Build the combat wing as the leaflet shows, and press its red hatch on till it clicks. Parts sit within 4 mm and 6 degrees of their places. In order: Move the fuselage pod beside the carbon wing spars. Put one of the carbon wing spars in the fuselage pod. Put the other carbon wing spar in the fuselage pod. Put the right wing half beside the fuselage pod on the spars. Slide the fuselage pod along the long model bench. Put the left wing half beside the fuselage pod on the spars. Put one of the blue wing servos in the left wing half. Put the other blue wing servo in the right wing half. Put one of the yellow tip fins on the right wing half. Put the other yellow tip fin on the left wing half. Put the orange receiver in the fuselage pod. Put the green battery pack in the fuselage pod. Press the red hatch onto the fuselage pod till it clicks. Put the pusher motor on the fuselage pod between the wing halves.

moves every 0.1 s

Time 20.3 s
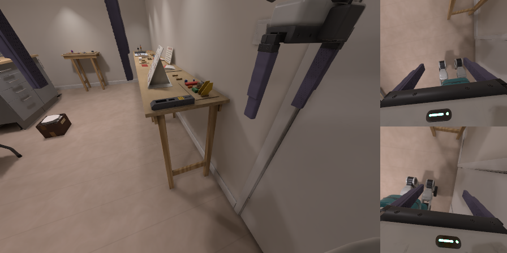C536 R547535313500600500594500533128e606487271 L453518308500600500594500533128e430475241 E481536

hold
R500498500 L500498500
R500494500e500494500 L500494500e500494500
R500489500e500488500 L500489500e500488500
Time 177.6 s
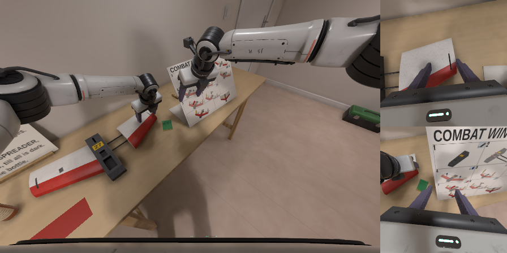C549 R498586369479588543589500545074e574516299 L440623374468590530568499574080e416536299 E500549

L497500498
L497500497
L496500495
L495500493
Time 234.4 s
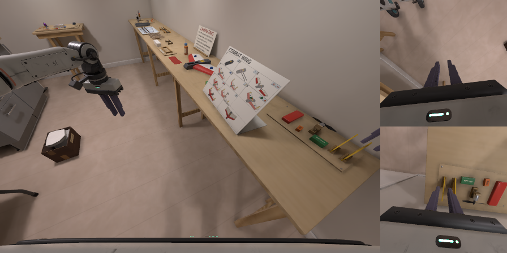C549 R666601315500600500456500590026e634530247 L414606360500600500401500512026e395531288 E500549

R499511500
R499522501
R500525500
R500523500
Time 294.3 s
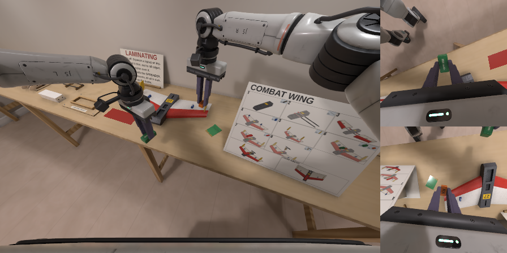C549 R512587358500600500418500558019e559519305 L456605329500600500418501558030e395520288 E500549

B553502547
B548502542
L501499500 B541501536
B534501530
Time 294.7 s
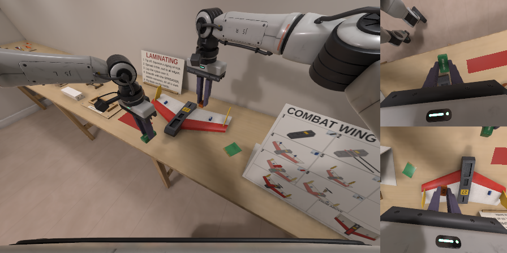C549 R512587358500600500418500558019e560519303 L456606329501600500418501558030e395520288 E500549

B527501524
R501499499 B519501517
R501500499 L501500499 B510500509
hold
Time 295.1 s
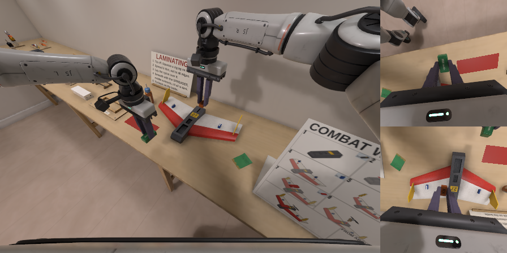C549 R513587358500600500418500558019e562518300 L456606329501600500418501558030e397520287 E500549

L501499499
hold
hold
hold
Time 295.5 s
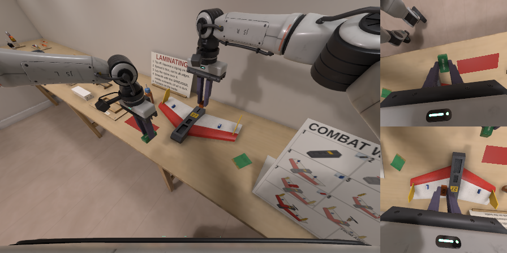C549 R512587358500600500418500558019e562519301 L456606329500600500418500558030e397520287 E500549

hold
R510506501 L511500506501499501500
R520514503500499500500 L523500513502499501500
R530521504500498500500 L535500520503499502500
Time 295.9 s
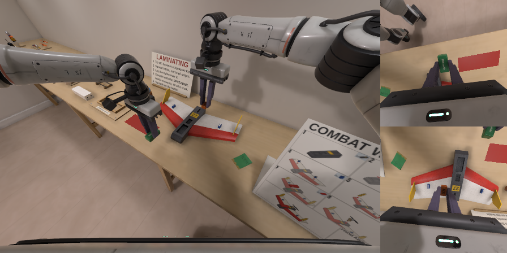C549 R517590359500600500418500557019e565520301 L461606332499600501418499557030e402520290 E500549

R535524504500498500500 L541500524504498502500
R537525504500498500500 L543500524505498502500
R535525504500498500500 L543500524505498501500
R528520504500498500500 L541502524505498501500
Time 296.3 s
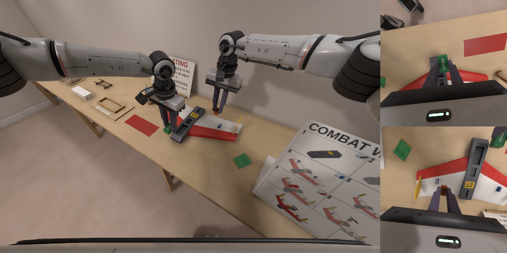C549 R532600361500600500416500554019e576525300 L479606342496600507416493554030e421521298 E500549

R520513503 L536506521504498501500
R510506502 L522510513
R504503500 L507511505502500500500
L500508501
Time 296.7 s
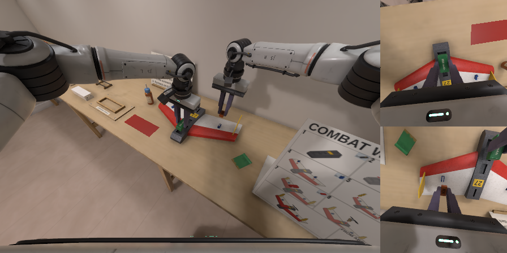C549 R538604361500600500416500554019e580527300 L490610348494599510416490552030e433524301 E500549

L499503500
hold
hold
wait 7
L500504499
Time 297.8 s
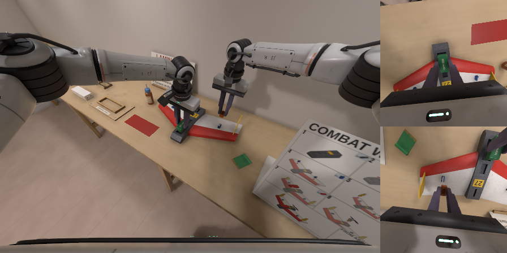C549 R538604361500600500416500554019e580526300 L490611349495599511416490553030e432525301 E500549

L499508499
L499509499
L499506499
L500504498
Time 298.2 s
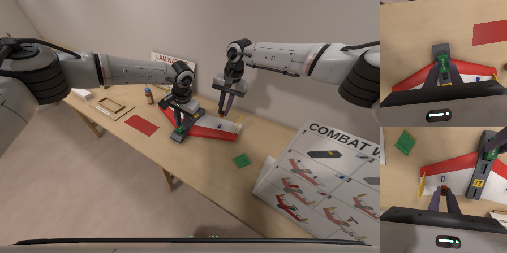C549 R538604361500600500416500554019e580526300 L489614348495599511416490553030e432526301 E500549

L501502498499500500500
L500503499495500498500
L500503500492500496500
L499504501493500496500
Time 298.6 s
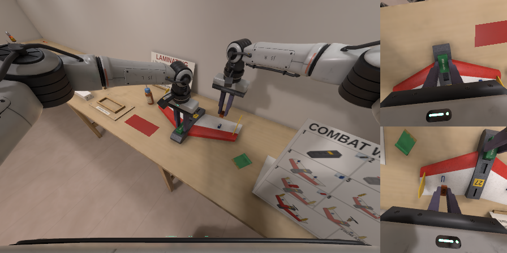C549 R538604361500600500416500554019e580527300 L489615348497600506415494553030e432529302 E500549

L500503501496500497500
L500502500
hold
hold
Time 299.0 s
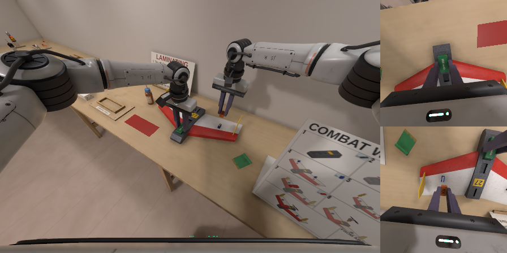C549 R538604361500600500416500554019e580527300 L489616348500600500415500553030e432531302 E500549

hold
L500503501
L500506501499500500516
L500505501
